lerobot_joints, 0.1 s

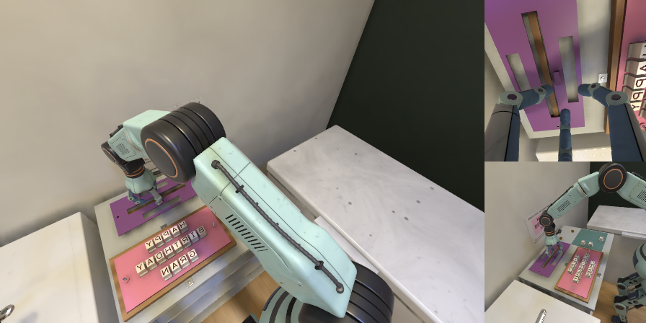R joints -20 48 72 -3 54 -121, 570 210 904, 0 0 -100, -79 61 0, 46, tips 0 -31 146, 27 15 146, -26 15 146. Torso joints 292. Base. Camera 37 165 1544, 56 -39 -73, -57 -82 0
{"j1.pos": -19.8, "j2.pos": 47.6, "j3.pos": 72.3, "j4.pos": -2.8, "j5.pos": 53.9, "j6.pos": -120.9, "grip.pos": 32, "thumb_x.pos": 0.0, "thumb_y.pos": -30.9, "thumb_z.pos": 146.1, "index_x.pos": 27.2, "index_y.pos": 15.4, "index_z.pos": 146.3, "middle_x.pos": -26.5, "middle_y.pos": 15.5, "middle_z.pos": 146.4, "t1.pos": 292.3, "forward.pos": 0.0, "left.pos": 0.0, "turn_left.pos": 0.0}

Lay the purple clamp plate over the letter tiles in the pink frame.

{"j1.pos": -18.4, "j2.pos": 49.7, "j3.pos": 67.9, "j4.pos": -2.8, "j5.pos": 55.9, "j6.pos": -144.4, "grip.pos": 32, "thumb_x.pos": 0.0, "thumb_y.pos": -31.0, "thumb_z.pos": 146.1, "index_x.pos": 27.2, "index_y.pos": 15.5, "index_z.pos": 146.2, "middle_x.pos": -26.6, "middle_y.pos": 15.6, "middle_z.pos": 146.3, "t1.pos": 292.3, "forward.pos": 0.0, "left.pos": 0.0, "turn_left.pos": 0.0}
